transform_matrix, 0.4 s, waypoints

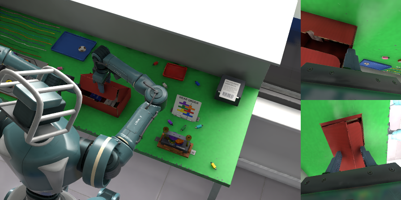R 471 -23 146, 3 0 -100, -100 6 -3, 53. L 449 112 91, 56 -15 -81, 13 99 -9, 0. Base. Camera -480 -537 1511, 56 17 -81, 34 -94 3
right matrix: -0.058 -0.998 0.027 0.471 -0.998 0.058 -0.001 -0.023 0.000 -0.027 -1.000 0.146; gripper: 0.053
left matrix: -0.817 0.129 0.562 0.449 0.055 0.988 -0.147 0.112 -0.574 -0.089 -0.814 0.091; gripper: 0.000
base: 0.000 0.000 0.000

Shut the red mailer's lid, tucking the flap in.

right matrix: -0.053 -0.937 0.345 0.469 -0.999 0.051 -0.017 -0.023 -0.002 -0.346 -0.938 0.131; gripper: 0.041
left matrix: -0.821 0.126 0.557 0.449 0.056 0.988 -0.141 0.113 -0.568 -0.085 -0.819 0.085
